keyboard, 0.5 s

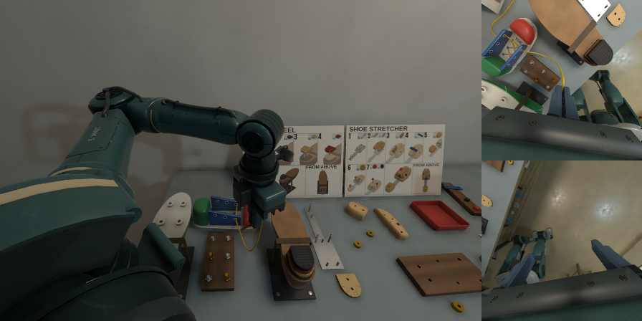R 455 186 -185, 0 100 0, 73 0 -68, 110. L 31 340 267, 0 100 -1, 49 -1 -87, 3. Base. Head 43 34. Camera 586, 0 56 83, 100 0 0

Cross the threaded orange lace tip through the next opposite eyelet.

L> a43 f47 w60 e46 x3
